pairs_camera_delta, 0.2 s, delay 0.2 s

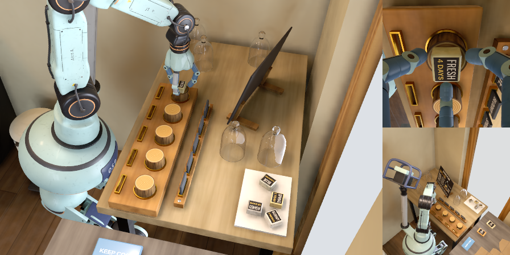R -38 -142 1416, -1 69 73, 72 51 -47, 51, tips 0 -34 147, 29 17 147, -28 16 146. Base. Camera 1013, 0 -69 -72

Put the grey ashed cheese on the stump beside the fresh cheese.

position x=+8 y=-5 z=-29 rotation rx=+0.0 ry=+0.0 rz=-0.7 grip=+1 thumb thumb_x=+0 thumb_y=+1 thumb_z=+0 index index_x=+0 index_y=+0 index_z=+0 middle middle_x=+0 middle_y=+0 middle_z=+0 | base forward=+0 left=+0 turn_left=+0.0
